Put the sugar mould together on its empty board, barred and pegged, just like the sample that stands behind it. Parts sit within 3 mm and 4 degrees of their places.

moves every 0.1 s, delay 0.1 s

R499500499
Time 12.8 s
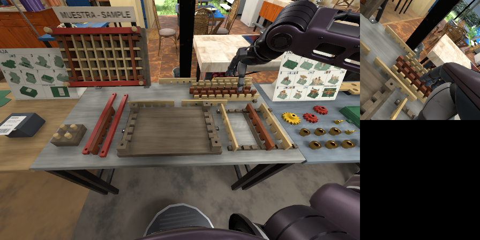C550 R548563347500600500488500599081t513490603i518589604m503590605r489590602l476588586e601526279

hold
Ri501500500r500491501l500498501
Rm501500500r500464495l502480506
Ri502500500m502500500r502446473l505455497
Rr502456456l506448473
Rl504466460
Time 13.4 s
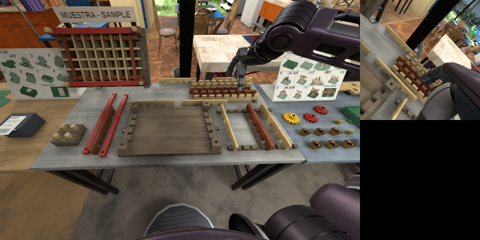C550 R548563347500600500488500599081t513490603i519589604m505590605r490544588l479555590e601526279

hold
Rl500500487
Rr500500498l501500498
R499496500r500500498l500500498
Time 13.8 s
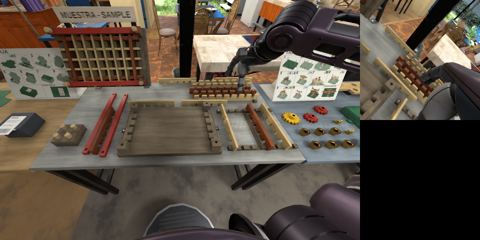C550 R548563347500600500488500599081t513489603i520589604m505590605r491533559l482533552e601526279

R499490500e500491500
R499481499r500500498e501482500
R499475499r500500498e501476499
R499472499e500476499
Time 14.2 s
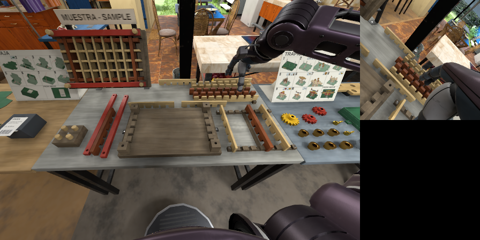C550 R548562347500600500487500599081t513489603i520589604m505590605r491533557l482533551e601524279

R499474499e500478500
R499477499e500478500
R499482500e501480500
R499489500e501485500
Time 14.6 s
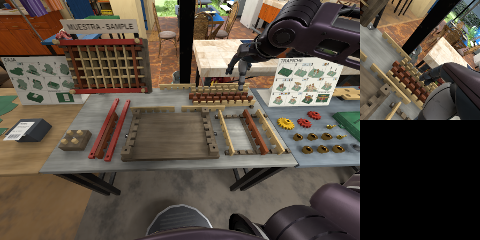C550 R548561347500600500488500599081t513489603i520589604m505590605r491533556l482533550e601524279

hold
R499499499
hold
hold
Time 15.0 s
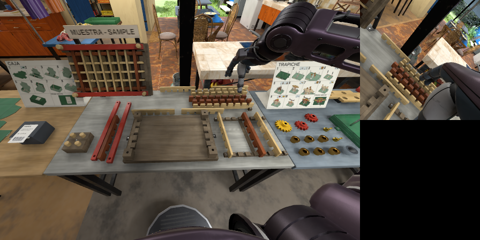C550 R548563347500600500488500599081t513489603i520589604m505590605r491533556l482533550e601526279

hold
B501499500
B504493503
B509483509
B516472515
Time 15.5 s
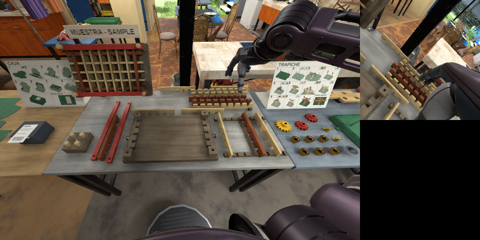C550 R548563347500600500487500599081t513489603i520589604m505590605r491533556l482533550e602526280

B522461519
B527453522
B531448525
B532447527
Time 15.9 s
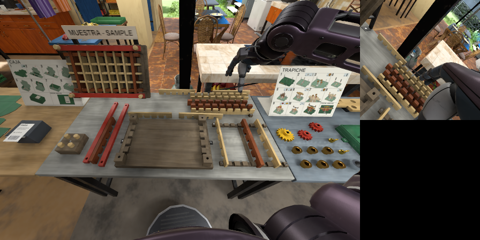C550 R548563347500600500488500599081t513489603i520589604m505590605r491533556l482533550e602526279

B532446528
R497500500 B529450525
B526454522
B522463518
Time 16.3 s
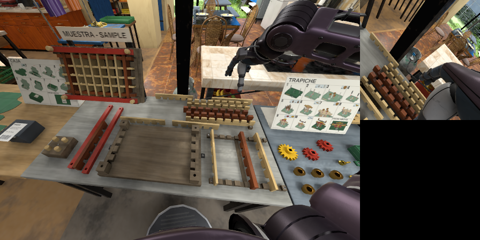C550 R548563347500600500488500599081t513489603i520589604m505590605r491533556l482533550e602526281

B517471515
B510483509
hold
hold
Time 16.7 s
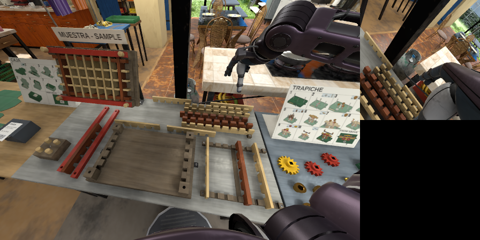C550 R547563347500600500487500599081t513489603i520589604m505590605r491533556l482533550e600525278

hold
hold
hold
R502511509500501500500t500508501i500490501m500492500
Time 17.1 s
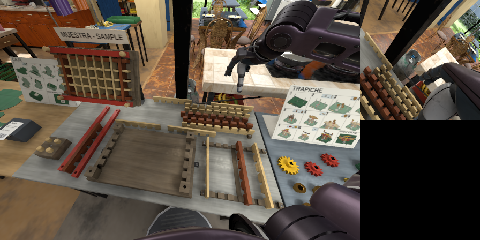C550 R548563347500600500487500599081t513489603i520589604m505590605r491533556l482533550e602526279

R502522517500503500500t500512501i500485501m500488500
R504532524500504500500t500512501m500488500
R505538529500505500500t500512500i500489500m500488500
R506541531500505500500t500512500i500488500m500488500
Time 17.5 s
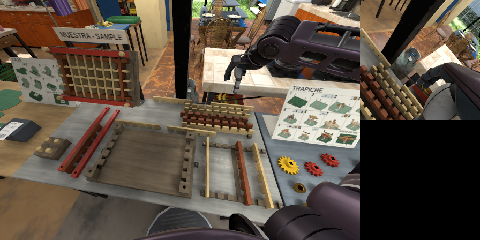C550 R549571353500600500491500600065t513500605i520575605m505579605r491533556l482533550e600528283

R506540531501505500500t500513500i500488500m500488500
R507540530501505500500t500512500i500488500m500488500
R507541530501505500500t500511500i500495500m500488500
R506540531501505500500t500509500i500494500m500495500
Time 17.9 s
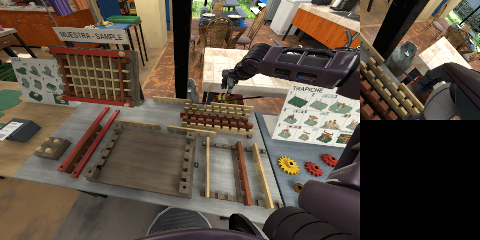C550 R552588366499600499498501600037t513514605i520562605m505565605r491533556l482533550e595534291

R506541531501505500500t500503500i500496500m500495500
R506540531501505499500t500504500i500496500m500497500
R506540531501505499500t500505499i500497499m500495499r500500499l501500499
R506540531501506500500t500502500i500499500m500498500
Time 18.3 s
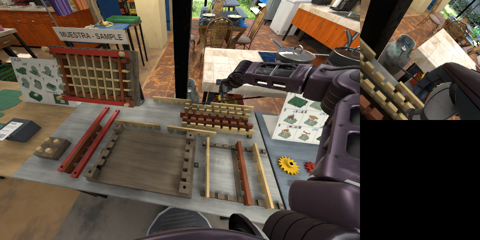C550 R555605379500600499505501600023t513521605i520556606m505557605r491533556l482533550e588541300

R506540530501506500500
R506540527501505500500
R505540523501504500500l500500501
R503536514
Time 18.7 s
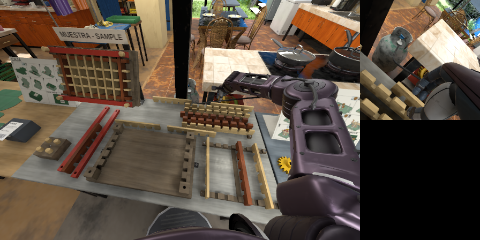C550 R558624393499600499513501599019t513524605i520555606m505555605r491533555l482533549e573558310

R501530507
R500517502
hold
hold
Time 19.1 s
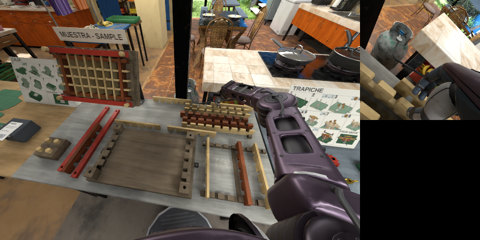C550 R559634396499600499514501599019t513523605i520555606m505555605r491533555l482533550e568565311

R499499499
hold
R499500498
R498502497501501499500
R498505497
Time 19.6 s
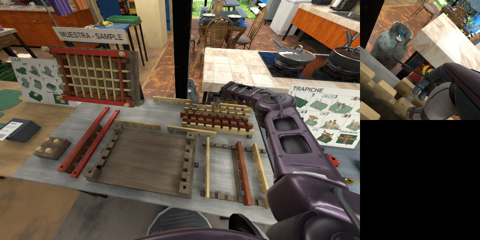C550 R559635396499600500514501599019t513523605i520555606m505555605r491533555l482533550e568565311

R499508497
R499510498
R499510499
R499507499
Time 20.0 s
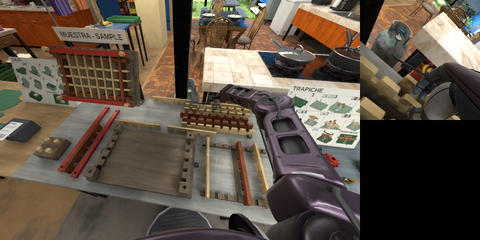C550 R559639395500600500515500599019t513523605i520555606m505555605r491533555l482533550e566568311

R500503499
hold
hold
hold
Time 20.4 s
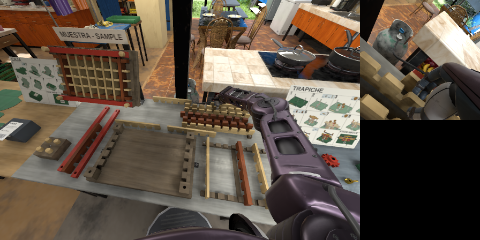C550 R559641395500600500515500599019t513523605i520555606m505555605r491533555l482533550e566569311

hold
hold
R498498498
Re500495500
R499498498
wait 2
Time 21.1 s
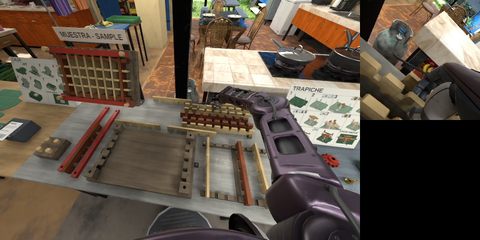C550 R558640395500600500515500599019t513523605i520555606m505555605r491533555l482533550e566567312

hold
Rt500506500i500494500m500495500
hold
Rt500506500i500494500m500494500
Rt500505500i500494500m500494500
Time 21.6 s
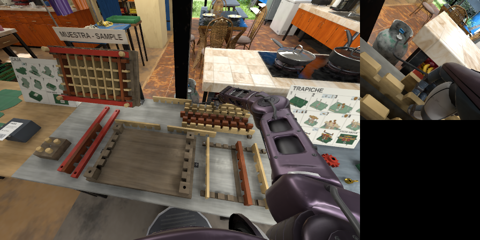C550 R558640395500600500515500599010t513528605i520550606m505551606r491533555l482533550e566567312

Rm500494500
Rt500503499i500498499m500499499
Rt501509497i499497498m500498498r500501499l500500498
Rt501511496i499497498r500500497
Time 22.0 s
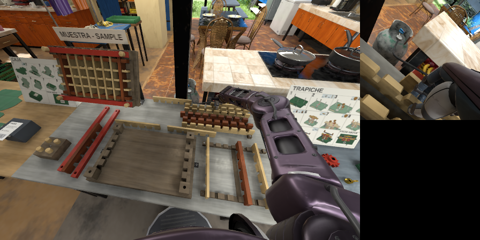C550 R558640395500600500515500599007t513528605i520548606m505548606r491533555l482533550e566567312

R499492499i499495498m500495498l501500498
R499480499i499494498r500500498l501500498
R499467498r500500498
R498458497
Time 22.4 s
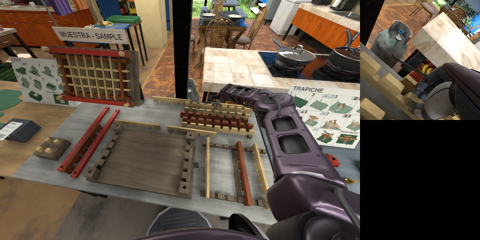C550 R558633395500600500515500599006t513530605i520548605m506548606r492533552l483533547e569562311

R491457492r500500498l500500498
R478464484
R466476476e509472495
R458487470r500501498l500501499e503478498
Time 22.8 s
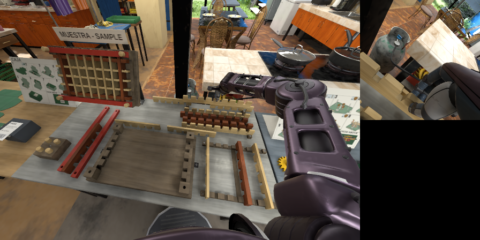C550 R553620391500600501515499599006t513530605i520548605m506548606r492533550l482533546e574553310

R455495468e500487499
R454499467e495492502
R454499467e492492503
R454499467499500501500r500501499l500501499e488494505
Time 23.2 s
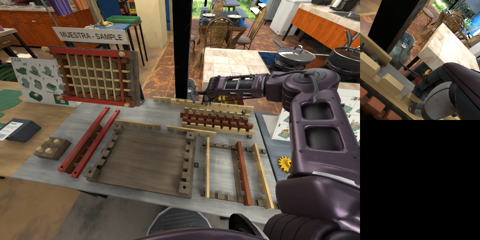C550 R535618378500600501515499599006t513530605i520548605m506548606r492534549l482534545e574546309

R453499467
R454499467
R455500467
R455500467e474499509
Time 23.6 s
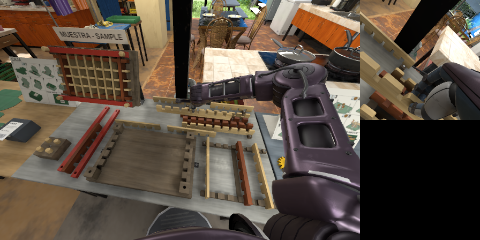C550 R514618363500600500515500599006t513530605i520548605m506548606r492535548l482535544e566545313

R455499467e470499509
R455499467500499501500e468499508
R454500467e463495507
R454499467e453486505
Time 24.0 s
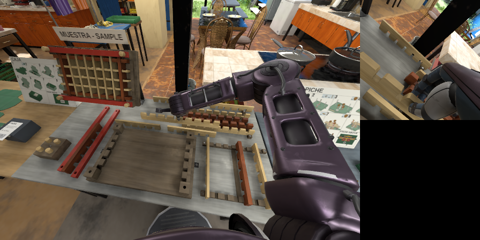C550 R498618352499600501515500599006t513530605i520548605m506548606r492535548l482535544e557544315

R454499467e450484502
R455499468e451490499
R455499468e452493496
R455499467e450495493
